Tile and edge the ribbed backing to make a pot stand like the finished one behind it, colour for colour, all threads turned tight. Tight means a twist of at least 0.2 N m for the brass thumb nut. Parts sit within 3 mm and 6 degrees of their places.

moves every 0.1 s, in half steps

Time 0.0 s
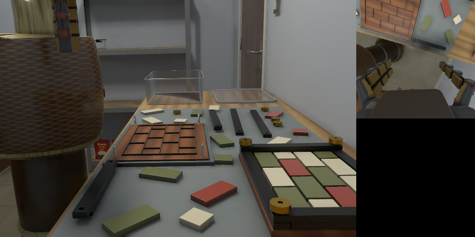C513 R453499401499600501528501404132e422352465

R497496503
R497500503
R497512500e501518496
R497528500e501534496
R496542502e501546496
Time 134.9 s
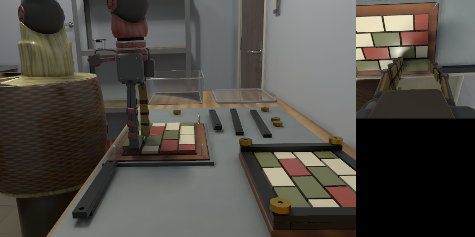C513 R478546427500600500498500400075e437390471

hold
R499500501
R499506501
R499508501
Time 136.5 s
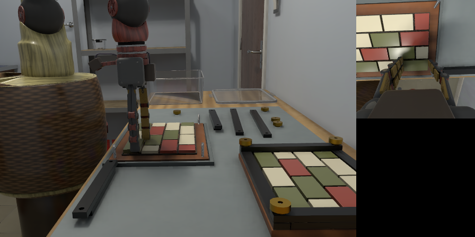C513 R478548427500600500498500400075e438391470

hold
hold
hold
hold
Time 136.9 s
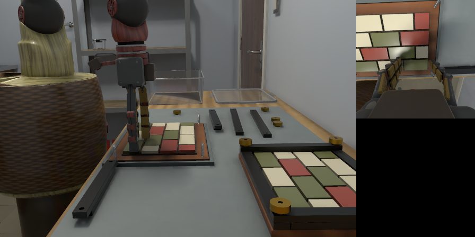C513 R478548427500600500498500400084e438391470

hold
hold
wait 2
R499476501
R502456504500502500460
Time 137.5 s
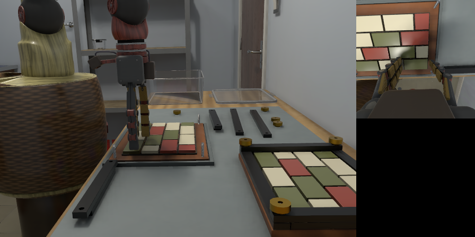C513 R478545427500600500497500400084e438391471

R515442519500514500460
R531448540500526500460
R547462555500536500500
R554476562501538499460
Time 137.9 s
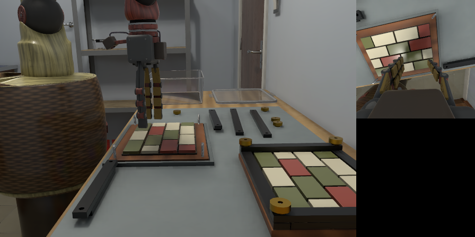C513 R484537434500600499482499402073e436385479

R557486565503540500463
R557488565501540499500
R557492565501540499500
R557492568501540499500
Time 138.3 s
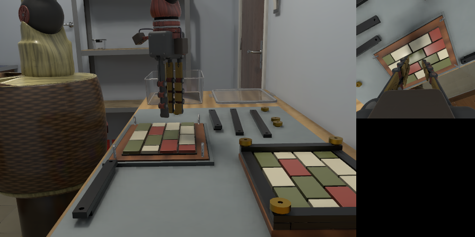C513 R497535448499600499452499412036e441385485

R557494568501542499500
R559496566501542499500
R559496566503540497500
R559498566503540497500
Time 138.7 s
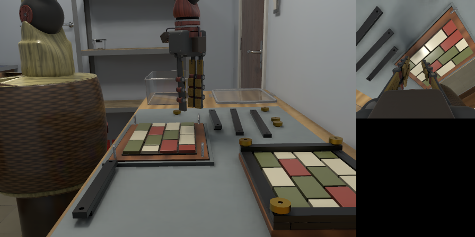C513 R508535460499600499431499428036e447386491

R556498566501540499500
R556500566501540499500
R556502566501540499500
R559502566501542499500
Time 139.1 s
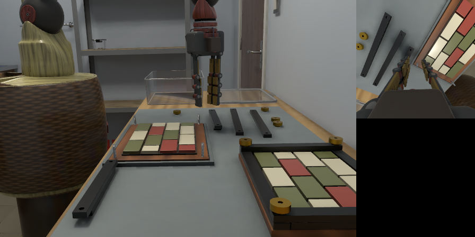C513 R522535475499600499412499453036e453388496

R557504565501542499500
R557506565501540499500
R556510566501540499500
R556512566501540499500
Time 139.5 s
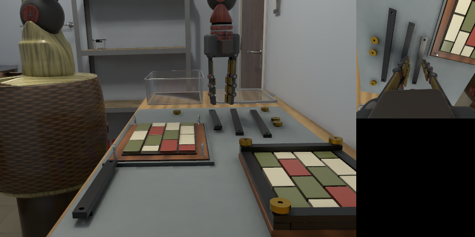C513 R534538489499600499402499481036e461392502

R556516563503540497500
R551522559503540497500
R538528544501532499500
R522530529501522499500
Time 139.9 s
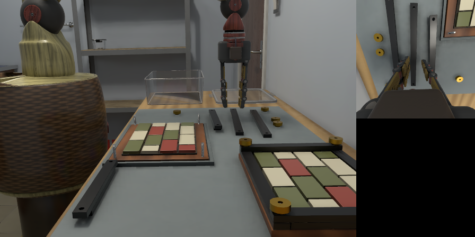C513 R544543499499600500400499505036e470398507

R507522513500512497500
R500510503
R497502500
Re520502499
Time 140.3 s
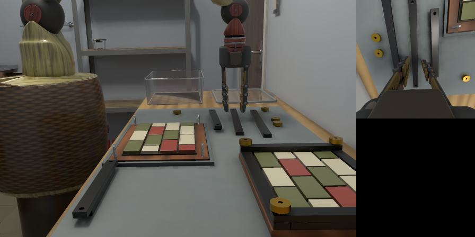C513 R544546500500600500400500509036e472400507

hold
R499498501
hold
hold
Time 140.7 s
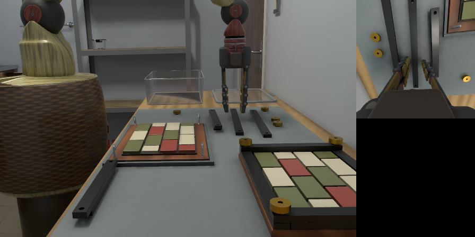C513 R544547500500600500400500509036e472400507

hold
hold
R501506501
R503514500
R501520501
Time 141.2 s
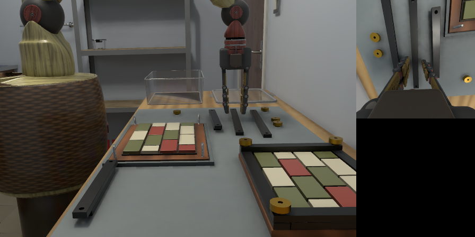C513 R545548500500600500400500509036e474401507

R499518501
R496514502
R497506500
R497500500
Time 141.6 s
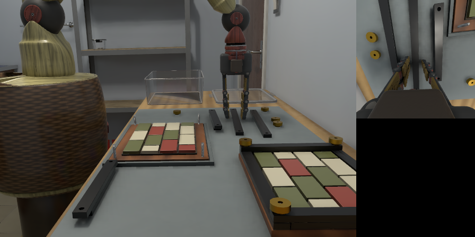C513 R545551500500600500400500509036e475403507

hold
R499498501500500500476
hold
hold
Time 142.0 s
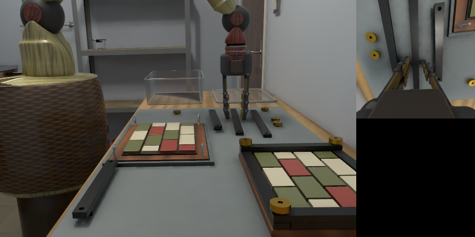C513 R545552500500600500400500509036e476403507

hold
hold
hold
hold
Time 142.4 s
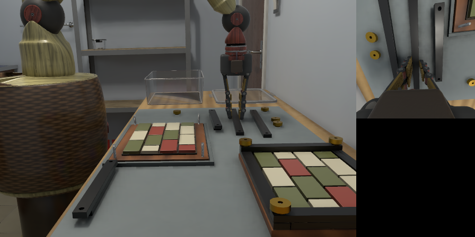C513 R545552500500600500400500509020e475403507

hold
hold
hold
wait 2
R496476499
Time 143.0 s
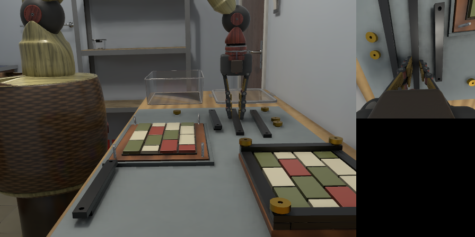C513 R545552500500600500400500509020e475403507

R491452492
R481430474
R463424452500498500500
R451432429500496500500
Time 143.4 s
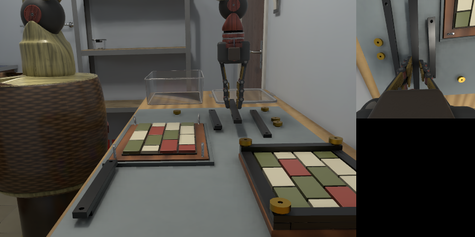C513 R543543497501600500400501509020e468396505

R441448414
R438466406500498503500
R438476403499496501500
R436488402
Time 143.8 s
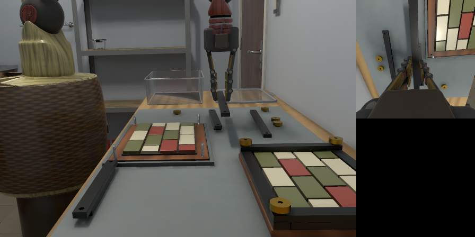C513 R530533476501600501400501506020e458389497

R433496402499496501500
R435506406
R441516414496498502500
R457526440496498502500
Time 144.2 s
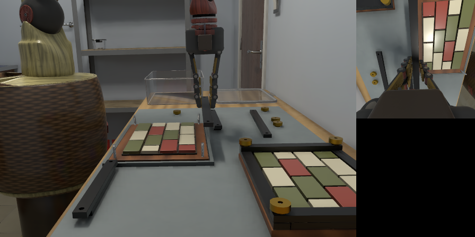C513 R519533459501600501400501504020e452388488

R475530465
R488524486
R496512496
R497504500
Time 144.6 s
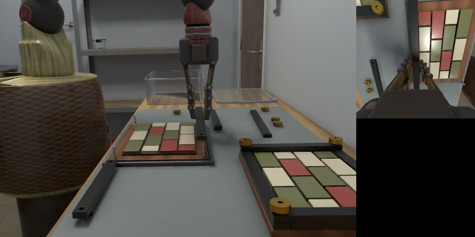C513 R514539452500600500400500503020e454390485

hold
hold
R499496501
hold
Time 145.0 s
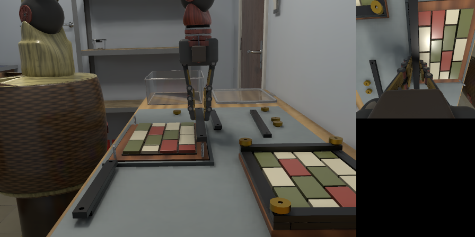C513 R514540452500600500400500504020e454391485

hold
R499500501
R499502501
R496504502
R496504502
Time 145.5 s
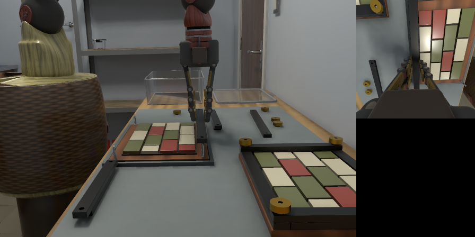C513 R515541452500600500400500504020e454391485

R496506502
R499506501
hold
hold
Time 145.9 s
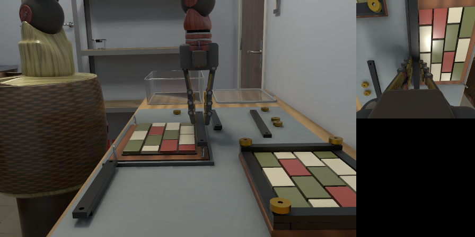C513 R515542452500600500400500503020e455392484

hold
R497504500
R499512501
R499518501
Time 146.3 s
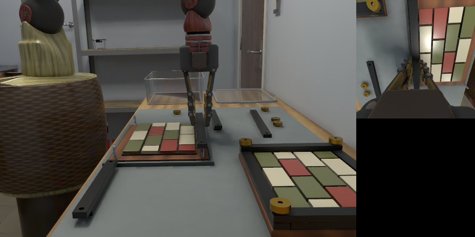C513 R515544452500600500400500503020e456393484

R499516501
R499510501
R499504501
hold
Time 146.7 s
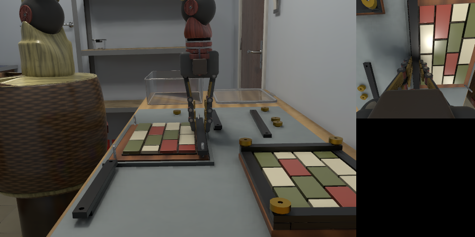C513 R515547452500600500400500503020e458395483

hold
hold
R497496500500500500510
R497496500500500500509
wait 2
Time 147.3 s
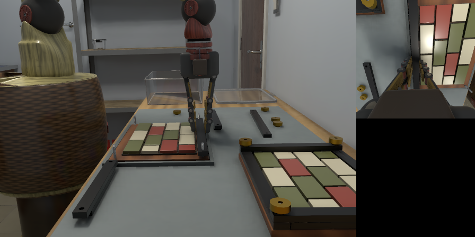C513 R515547452500600500400500503020e458395483

hold
hold
hold
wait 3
R499478501500500500503
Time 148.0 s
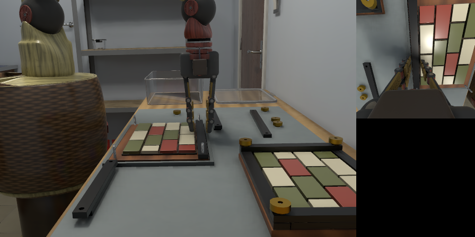C513 R515547452500600500400500503029e458395483

R503462506
R522450523
R544454544500502500500
R564464560
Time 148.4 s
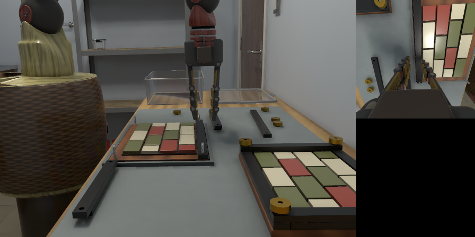C513 R518540455500600500400500503032e456391487

R576478568500502500500
R579488571501502499500
R577492570501502499500
R577494570501502499500
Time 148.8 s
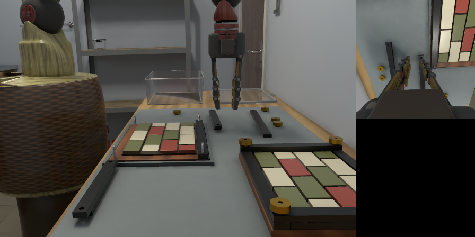C513 R533537469499600500400499505032e463394494

R576498571501502499500
R576504571501502499500
R577510570501502499500
R573518566501504499500
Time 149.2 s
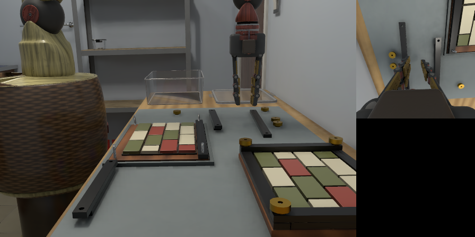C513 R549538483499600500400499506032e473400500

R561526558
R541530538
R520528522
R504520507
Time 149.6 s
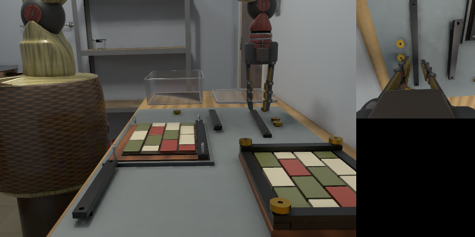C513 R561544493499600500400499508032e481408504

R499510501
R497502500
R497500500
hold
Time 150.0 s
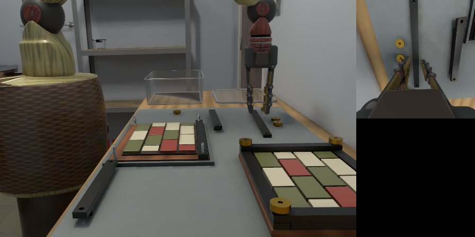C513 R561546493500600500400499508032e482409504

R499498501
hold
hold
R496504502
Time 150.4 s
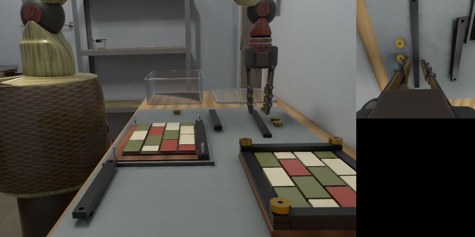C513 R562547493500600500400500508032e482409504

R496512502
R496518502
R499516501
R499514501
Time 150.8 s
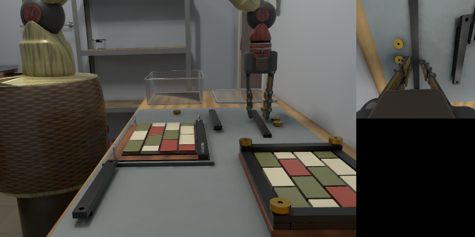C513 R561551493500600500400500508032e483411504

R497508500
R496502502
hold
hold
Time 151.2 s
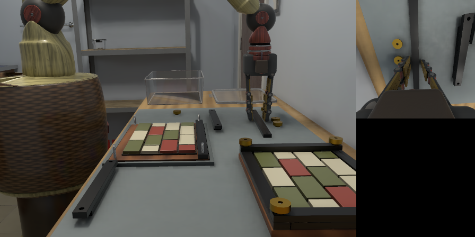C513 R561552493500600500400500508032e483412503

R499496501499502499480
hold
R499496501500500500500
hold
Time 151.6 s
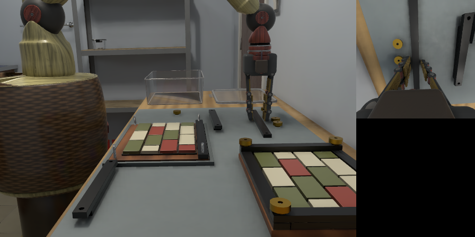C513 R561552494500600500400500508029e483412504

R497496500
hold
hold
hold
